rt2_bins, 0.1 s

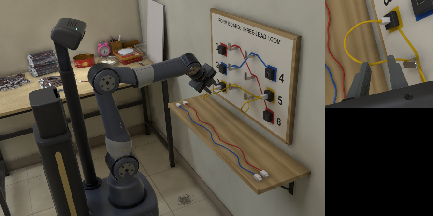R 517 85 189, 60 34 -72, 76 3 65, 29. Base. Camera -173 -1193 844, 30 84 -45, 92 -38 -9

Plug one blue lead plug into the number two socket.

0 123 145 122 131 140 129 187 128 128 128
